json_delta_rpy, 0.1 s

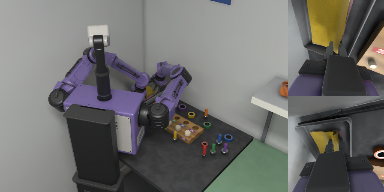R 659 -84 36, 15 27 -95, -45 -84 -31, 20. L 498 4 38, 15 28 -95, -45 -83 -31, 20. Base. Camera -965 -492 1159, 79 24 -57, 28 -96 -2

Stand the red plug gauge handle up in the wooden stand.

{"right": {"position": {"x": -1.3, "y": -1.6, "z": 6.3}, "rotation": {"roll": -0.2, "pitch": 0.1, "yaw": 0.0}}, "left": {"position": {"x": -0.8, "y": -1.6, "z": 6.1}, "rotation": {"roll": -0.5, "pitch": 0.0, "yaw": 0.0}}}
